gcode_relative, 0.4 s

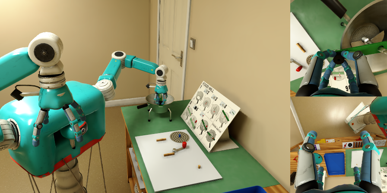R 411 -236 496, 0 0 -100, 0 100 0, 126, tips 0 -73 123, 72 0 123, 0 72 123, -72 0 123. L 196 628 165, 0 0 -100, -93 37 0, 21, tips 0 18 123, 17 0 123, 0 -16 123, -17 0 123. Base. Camera 892 -527 830, -53 74 -42, 82 58 0

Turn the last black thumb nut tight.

T2 G91 G1 X-0.8 Y0.2 Z-0.2 A-0.1 B0.1 C-48.5 S5.1
T2 M100 (thumb) 0.0 -2.6 -1.6
T2 M100 (index) -3.4 0.0 -2.1
T2 M100 (middle) 0.0 3.6 -1.3
T2 M100 (ring) 3.3 0.0 -2.3
